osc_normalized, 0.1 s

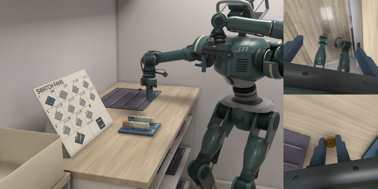R 405 -307 888, -1 0 -100, 48 87 0, 20. L 459 122 1107, 0 0 -100, 0 -100 0, 110. Base. Camera 1706 894 1399, -69 -67 -26, -70 72 0

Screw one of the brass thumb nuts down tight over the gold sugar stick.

[0.099, 0.089, 0.001, -0.002, 0.006, 0.111, 0.99, 0.000, 0.000, 0.000, 0.000, 0.000, 0.000, -1.00, 0.000, 0.000, 0.000]
